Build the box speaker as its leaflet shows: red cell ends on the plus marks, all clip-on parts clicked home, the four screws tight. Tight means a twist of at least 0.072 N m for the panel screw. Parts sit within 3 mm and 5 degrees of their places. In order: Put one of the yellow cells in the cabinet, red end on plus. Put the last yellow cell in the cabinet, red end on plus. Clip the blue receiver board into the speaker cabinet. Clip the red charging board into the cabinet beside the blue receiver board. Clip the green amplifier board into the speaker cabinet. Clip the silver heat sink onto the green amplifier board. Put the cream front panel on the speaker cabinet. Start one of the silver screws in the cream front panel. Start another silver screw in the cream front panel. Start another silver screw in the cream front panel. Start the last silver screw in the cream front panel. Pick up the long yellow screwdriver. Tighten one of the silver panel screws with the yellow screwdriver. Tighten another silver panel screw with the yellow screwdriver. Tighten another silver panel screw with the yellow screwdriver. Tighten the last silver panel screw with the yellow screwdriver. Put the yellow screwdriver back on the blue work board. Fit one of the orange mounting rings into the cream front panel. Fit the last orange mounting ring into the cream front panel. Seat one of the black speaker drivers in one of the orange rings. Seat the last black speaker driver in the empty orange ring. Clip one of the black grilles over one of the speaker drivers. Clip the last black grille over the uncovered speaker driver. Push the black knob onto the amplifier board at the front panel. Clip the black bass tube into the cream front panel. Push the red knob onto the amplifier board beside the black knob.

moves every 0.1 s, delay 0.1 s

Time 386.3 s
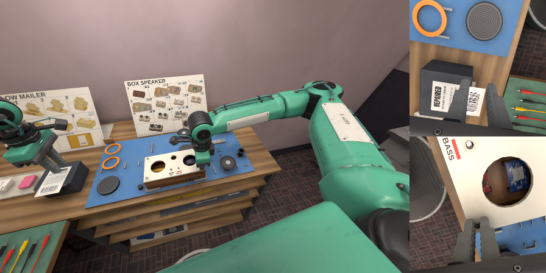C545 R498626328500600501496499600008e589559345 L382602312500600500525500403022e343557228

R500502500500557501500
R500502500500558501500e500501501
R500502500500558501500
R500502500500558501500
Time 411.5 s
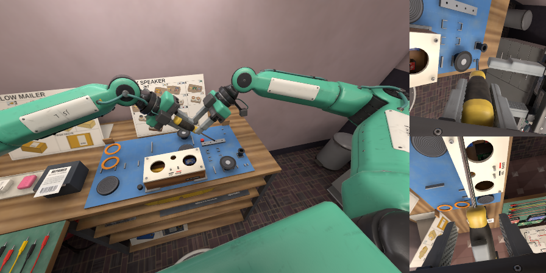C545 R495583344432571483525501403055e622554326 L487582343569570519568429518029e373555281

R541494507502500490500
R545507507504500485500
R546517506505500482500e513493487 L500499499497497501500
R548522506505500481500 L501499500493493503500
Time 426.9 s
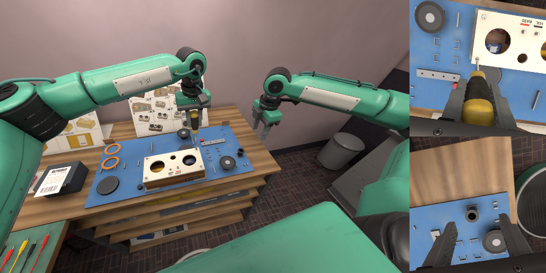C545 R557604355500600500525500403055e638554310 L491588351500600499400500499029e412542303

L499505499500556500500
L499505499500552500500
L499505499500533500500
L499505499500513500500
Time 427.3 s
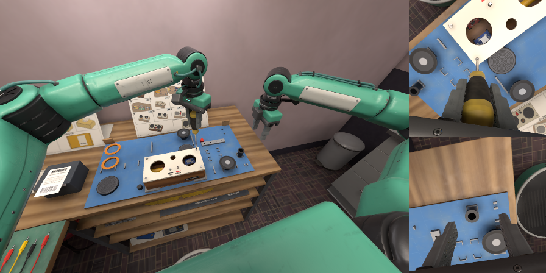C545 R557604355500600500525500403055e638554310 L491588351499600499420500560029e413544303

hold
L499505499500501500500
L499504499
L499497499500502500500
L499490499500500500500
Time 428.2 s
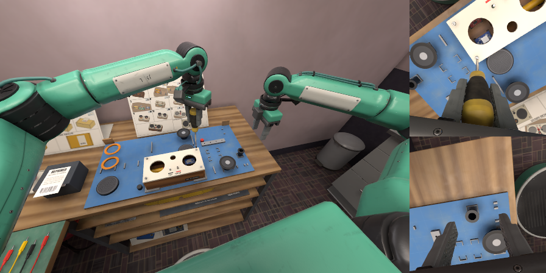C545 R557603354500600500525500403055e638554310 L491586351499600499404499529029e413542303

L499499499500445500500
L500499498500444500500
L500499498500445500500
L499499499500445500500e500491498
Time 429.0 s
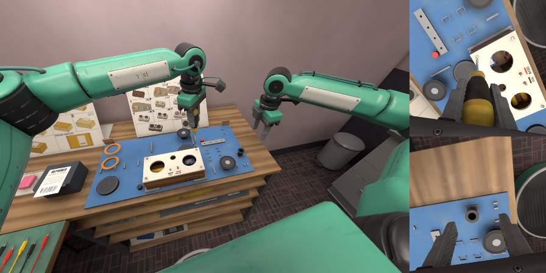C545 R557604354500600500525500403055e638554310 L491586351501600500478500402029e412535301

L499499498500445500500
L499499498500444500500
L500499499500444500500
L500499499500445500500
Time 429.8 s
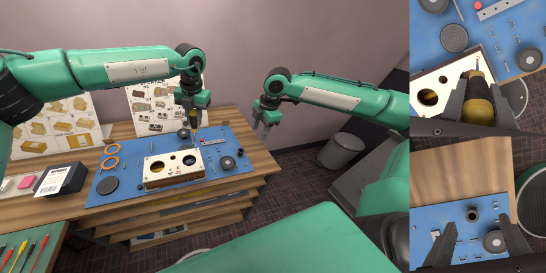C545 R557604354500600500525500403055e638554310 L491586351501600501597499475029e413527299

L499499499500445501500
L499499499500445500500
L499499499500445500500
L499500498500449500500
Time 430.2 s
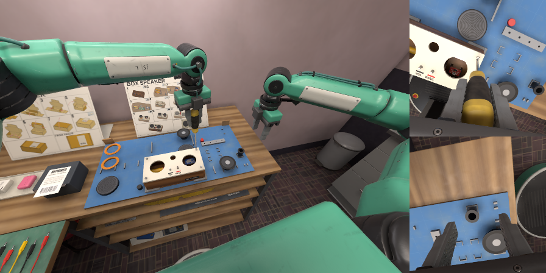C545 R557604354500600500525500403055e638554310 L491586351499600501578500563029e416521297

L500505498500467500500
L500510498500492500500
L499508499500521500500
L499505499500543500500
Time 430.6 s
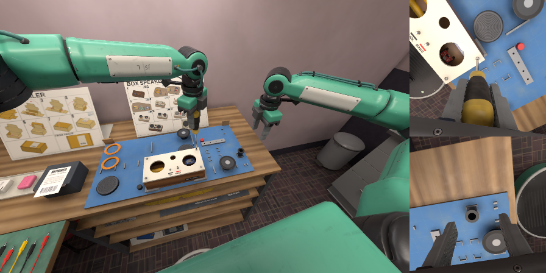C545 R557604355500600500525500403055e638554310 L491588351499600501553499585029e416520297

L499505499500553500500e496515505
L499504499500556500500
L499504499500556500500
L499504499499556500500
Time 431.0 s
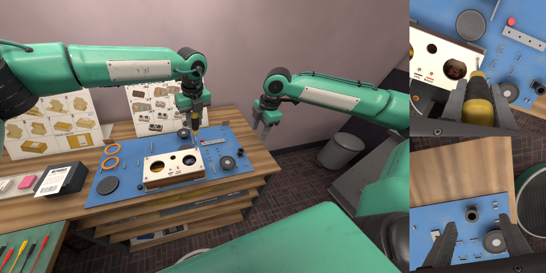C545 R557604355500600500525500403055e638554310 L491588351500600502597500524029e414526299

L498504499499556500500
L498504498500556500500
L498504498500556500500
L498504498500556500500
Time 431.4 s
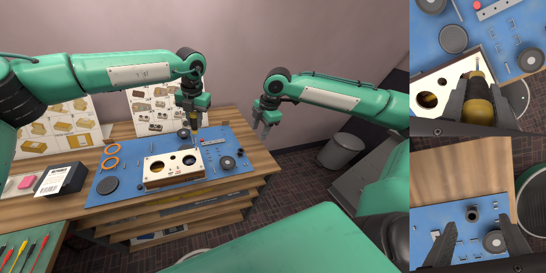C545 R557604355500600500525500403055e638554310 L491588351501600502589500455029e412530300

L498504499499557501500
L499504499500556501500e502512504
L498504498500556501500e503510504
L498504498500556500500e501510503
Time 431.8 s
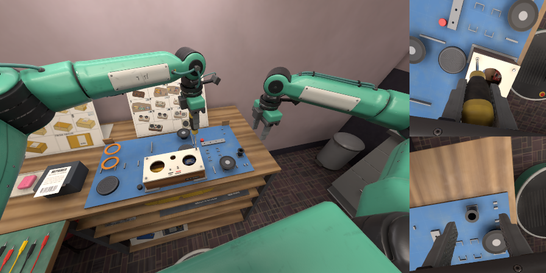C545 R557604355500600500525500403055e638554310 L491588351502600500518500402029e412536301

L498505499500556500500
L498505499500556501500
L498505499500556501500
L498505499500556501500
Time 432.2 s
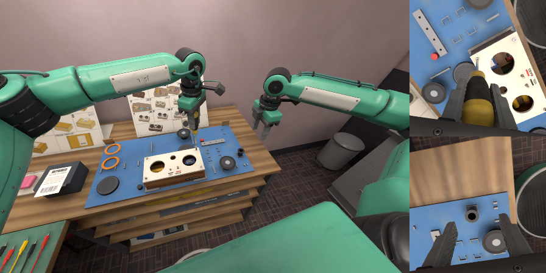C545 R557604355500600500525500403055e638554310 L491588351501600499440500420029e412539302

L498505499500556500500
L498505499500556500500
L498505499500556500500
L498505499500556501500
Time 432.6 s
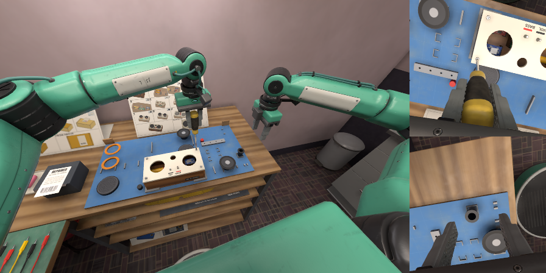C545 R557604355500600500525500403055e638554310 L491588351500600499401500489029e412542303

L498505500500556500500
L498505500500552500500
L498505499500533500500
L499505499500513501500
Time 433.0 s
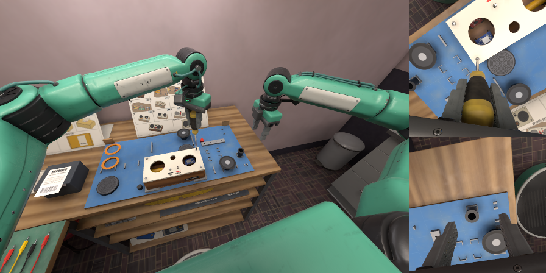C545 R557604355500600500525500403055e638554310 L491588351499600499420500560029e413544303

hold
hold
L499497500500502500500
L499490500500500500500
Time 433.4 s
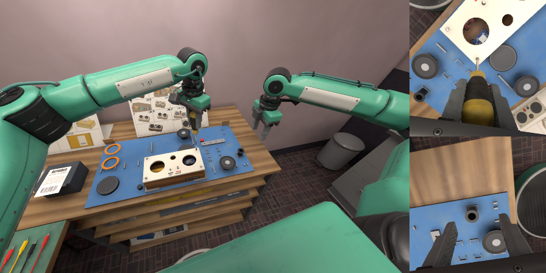C545 R557604355500600500525500403055e638554310 L491588351499600499423500564029e413544303

L499489499501480500500
L499494497501457500500e499491498
L499498497501446500500
L499498498500445500500
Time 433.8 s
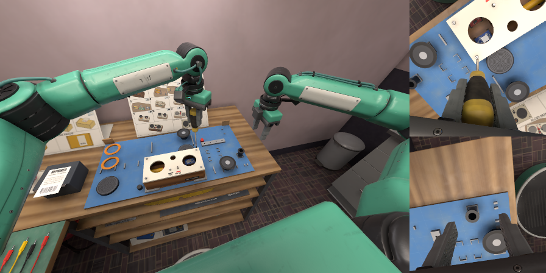C545 R557604354500600500525500403055e638554310 L491586351499600499408499539029e413542302

L499499499500445499500
L499500499500444500500
L499499499500445500500
L500498499501445500500
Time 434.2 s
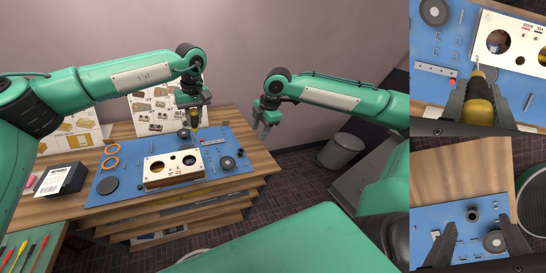C545 R557604354500600500525500403055e638554310 L491586351500600499409499459029e413539302

L499499499501445500500
L499499498500444500500e501491498
L499499498500445500500
L499499499500445500500
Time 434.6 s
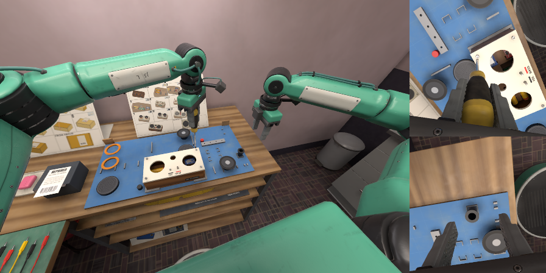C545 R557604354500600500525500403055e638554310 L491586351500600500469500405029e412536301

L500499499500445500500
L499499499500444500500
L499499498500444500500
L499499498501444500500e504487497
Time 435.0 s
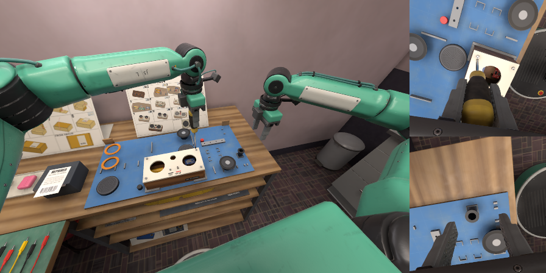C545 R557604354500600500525500403055e638554310 L491586351501600500548500412029e413532300

L500499499501445500500
L500498499500445500500
L499499499500445500500
L499499499500445500500
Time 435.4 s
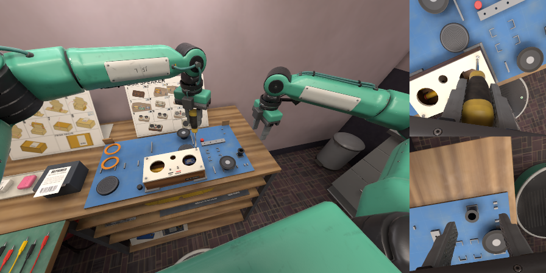C545 R557603354500600500525500403055e638554310 L491586351500600501599500486029e414525298

L499499498500444500500
L499499498500444500500
L499500498500444500500e509485496
L500500499500448500500
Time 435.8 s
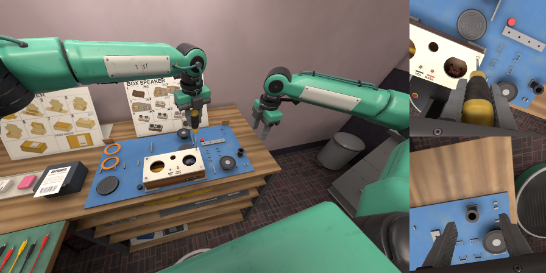C545 R557603355500600500525500403055e638554310 L491586351500600501584499555029e415521297

L500505498500467500500
L499511498500492500500
L498509499500523500500
L499506499499547500500
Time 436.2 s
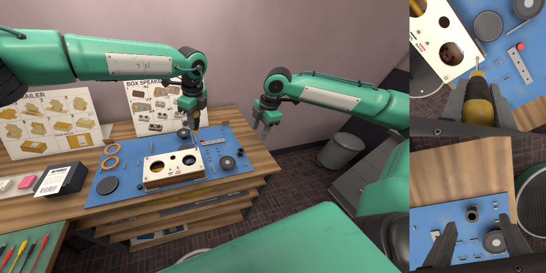C545 R557604355500600500525500403055e638554310 L491588351499600502549499587029e417517296

L499505499499558500500
L499505499500560500500
L499505498500561500500
L499505498500560500500
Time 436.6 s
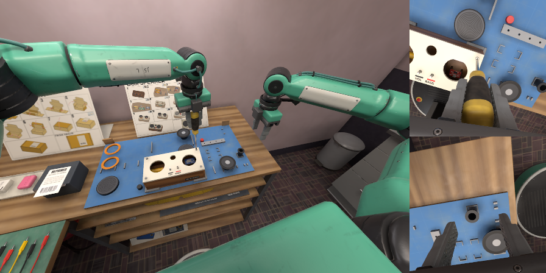C545 R557604355500600500525500403055e638554310 L491588351500600501596499529029e415524298

L498505498500553500500
L498505499499545500500e499512504
L498505499499542501500
L499505498500542501500
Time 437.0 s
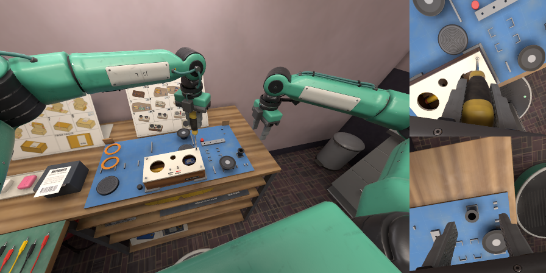C545 R557604355500600500525500403055e638554310 L491588352501600501589499454029e413529299

L498505498500542501500
L498505499500540501500
L498505499500531501500
L499499499500486500500
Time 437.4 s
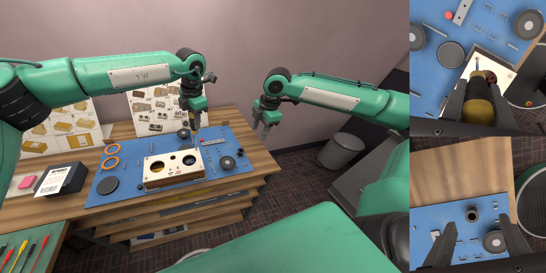C545 R557604355500600500525500403055e638554310 L491588351501600501544500410029e412533301

hold
hold
hold
hold
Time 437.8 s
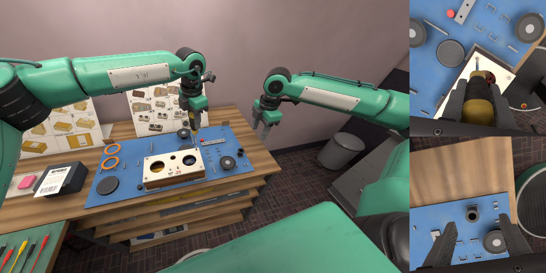C545 R557604355500600500525500403055e638554310 L491588351501600501559500419029e412532300

L500499499500505501500
L500499499500509501500
L500497499500507501500
L499494499
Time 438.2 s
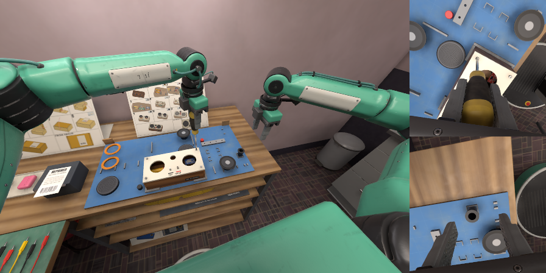C545 R557604354500600500525500403055e638554310 L492588351500600500552500415029e413532300

L499489499
L497487498500496500500
L489486496500482500500
L478487493500466500500
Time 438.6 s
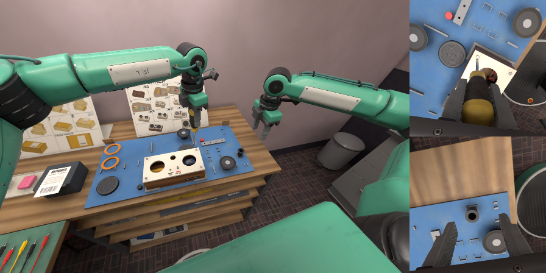C545 R557604354500600500525500403055e638554310 L491584351500600500556500417029e412529299

L470491491500453500500e477484486
L466495490500446500500
L465497489500444500500
L466498489500444500500
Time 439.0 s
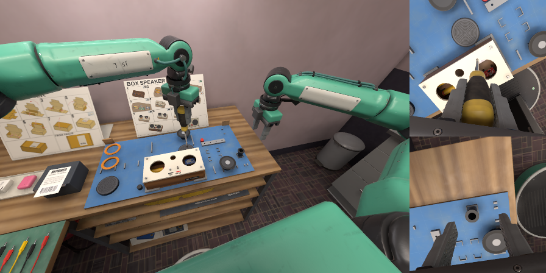C545 R557604354500600500525500403055e638554310 L480581348500600501593500464029e404524294

L465498490499444501500
L465498490499443501500
L465499489500443500500e481484480
L465498490501444501500
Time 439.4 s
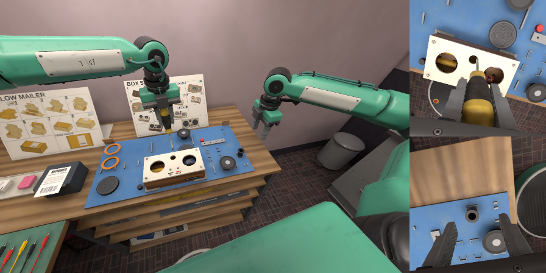C545 R557604355500600500525500403055e638554310 L464581344500600500584500554029e391517283

L465497490500443501500
L466498490500444500500
L466498490500445500500
L468498490500448500500
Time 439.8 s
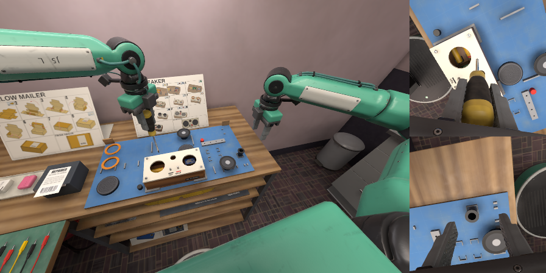C545 R557604355500600500525500403055e638554310 L449581340500600501516499599029e383510273

L475498492500460500500
L483499494500473501500
L492499497500487501500
hold
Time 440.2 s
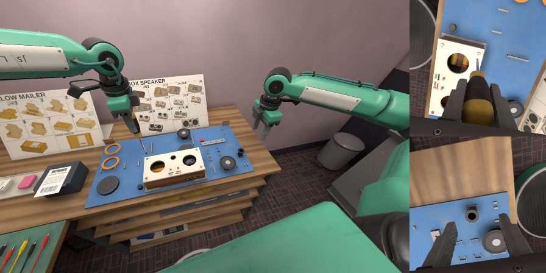C545 R557604355500600500525500403055e639554310 L440581337499600500464499593029e380508268

hold
hold
L498507499500502500500e501502503
L498515500500503500500
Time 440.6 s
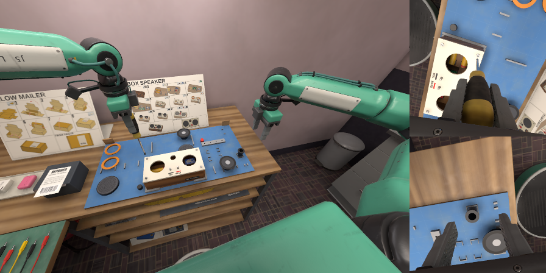C545 R557604355500600500525500403055e638554310 L440581337499600500463499593029e380508268

L498519500500502499500
L499517499500505499500
L499510498500525499500
L500504498500546500500
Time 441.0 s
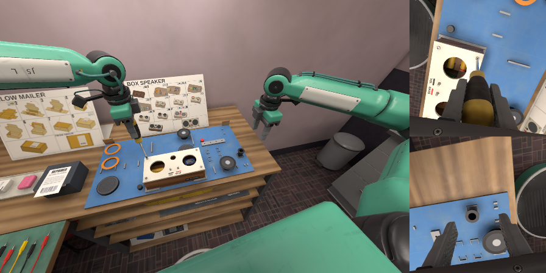C545 R557604355500600500525500403055e638554310 L440588338499600500472500596029e379512270

L499504499500558500500
L499505499500560499500e492519505
L499505499499560499500e492518504
L499505498500560499500e493518504
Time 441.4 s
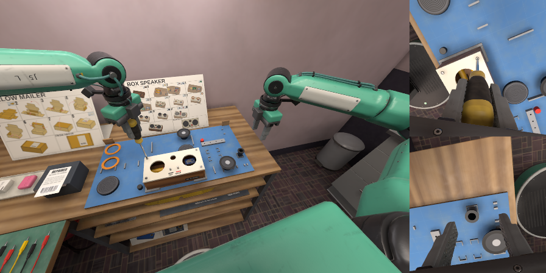C545 R557604355500600500525500403055e638554310 L439588338499600501542499591029e376517271

L499504498500560499500
L499504498500560499500
L499504498500560500500
L499504498500560500500e497515505
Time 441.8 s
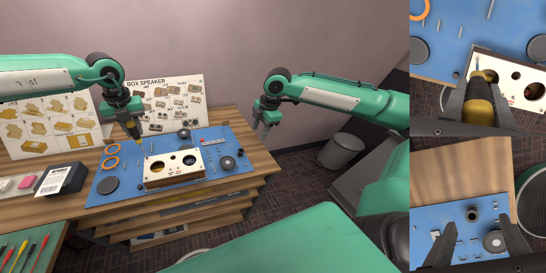C545 R557604355500600500525500403055e638554310 L440588338500600502597499525029e373523272

L499504498499560500500e498514505
L499504498499561500500e498515505
L499504498499560500500e498515505
L499504498500560500500e497516504
